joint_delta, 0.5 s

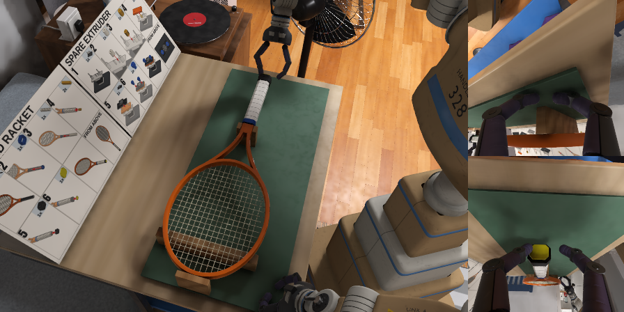R joints 84 78 -113 67 -46 42 -62, 353 -532 76, 28 49 -82, -87 50 1, 44, tips 0 -31 146, 0 30 147. L joints 76 21 -115 59 -22 12 -13, 538 128 9, 29 -50 -82, 87 50 0, 18, tips 0 18 130, 0 -17 131. Torso joints 550. Base. Camera 696 386 975, -14 -56 -82, -97 23 0

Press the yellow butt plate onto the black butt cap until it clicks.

R500540517591507448532499t500499500i500501500 L492493498484503506497502t500503503i500500502 B500500500
